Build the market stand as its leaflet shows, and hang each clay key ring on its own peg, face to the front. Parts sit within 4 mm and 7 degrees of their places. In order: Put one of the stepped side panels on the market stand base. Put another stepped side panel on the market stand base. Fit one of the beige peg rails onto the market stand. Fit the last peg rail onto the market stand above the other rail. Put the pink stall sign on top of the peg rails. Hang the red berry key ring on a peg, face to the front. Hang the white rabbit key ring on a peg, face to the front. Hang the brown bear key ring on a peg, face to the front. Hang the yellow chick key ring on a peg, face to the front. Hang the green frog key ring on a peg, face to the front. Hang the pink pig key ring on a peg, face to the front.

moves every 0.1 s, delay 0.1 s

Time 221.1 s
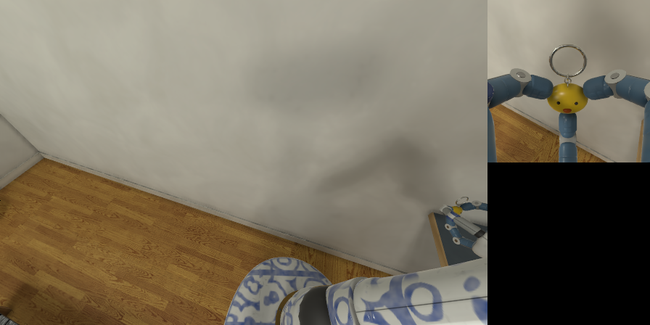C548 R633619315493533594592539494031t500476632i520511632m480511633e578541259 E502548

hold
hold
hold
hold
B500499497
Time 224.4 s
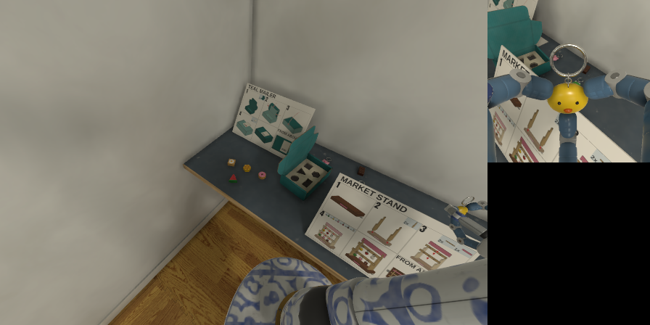C548 R634617314494531595592540493031t500476631i521512633m480510632e576541260 E502548

B487474425
B487475427
B488477431
B488477434
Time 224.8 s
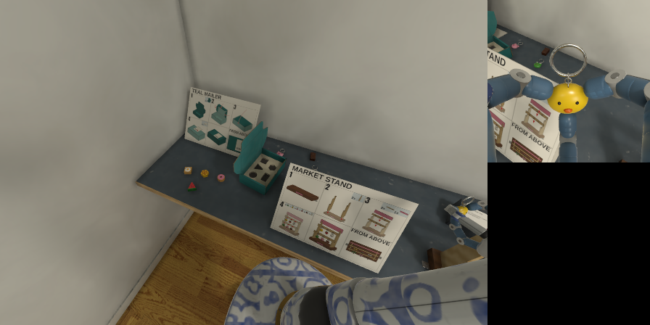C548 R634617314494531595591540493031t500476631i521512633m480510632e576541260 E502548

B489478438
B490480441
B491482445
B492483450
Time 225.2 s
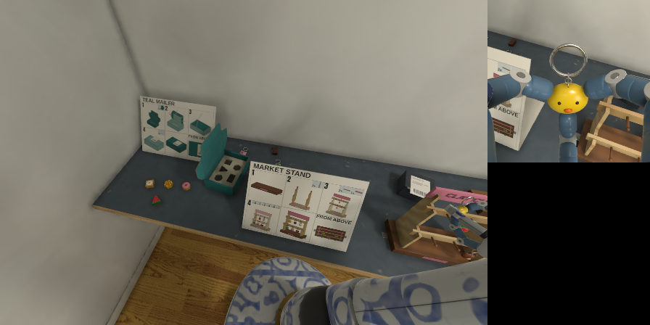C548 R633617314494531595591540493031t500476631i521512633m480510632e577541260 E502548

B492484455
B493486460
Rt500502500i497498498 B495488465
B495490470
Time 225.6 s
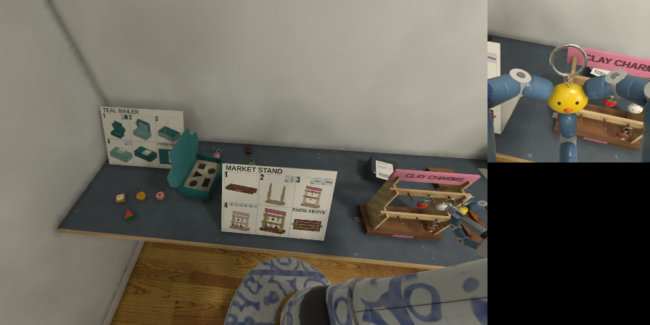C548 R633617314494531595591540493031t500476631i521512633m480510632e577541259 E502548

B496491476
B497493482
B498496487
B499498492
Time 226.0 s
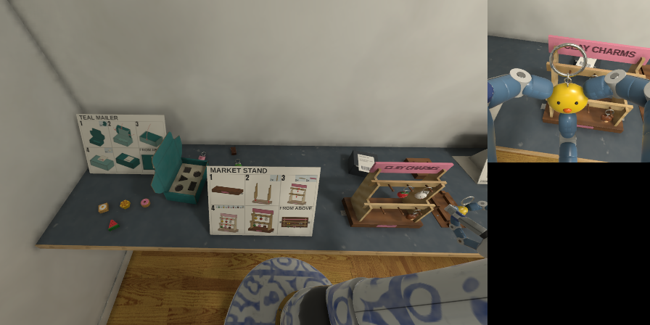C548 R633617314494531595591540493031t500476632i520511632m480510632e577541258 E502548

hold
hold
hold
hold
hold
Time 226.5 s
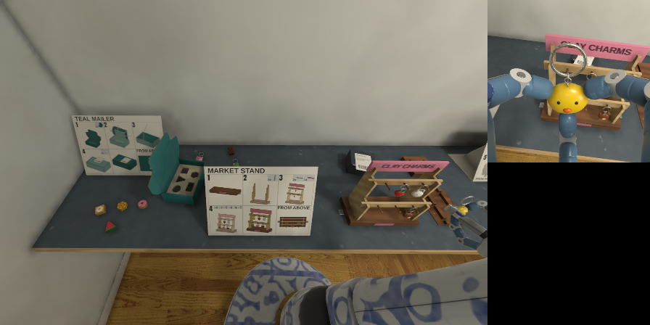C548 R634617314494531595591540493031t500476632i520511632m480510632e578541258 E502548

R500514509
R499528519
R499536525
R498539526499501499500
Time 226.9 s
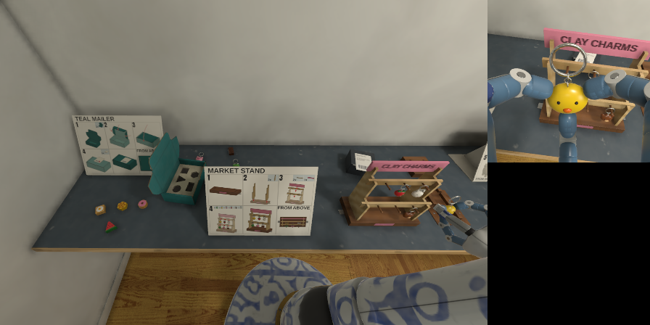C548 R633625320494531595592540493031t500476632i520511632m480510632e582543259 E502548

R499540526
R499541527
R499541527499501499500
R499539526
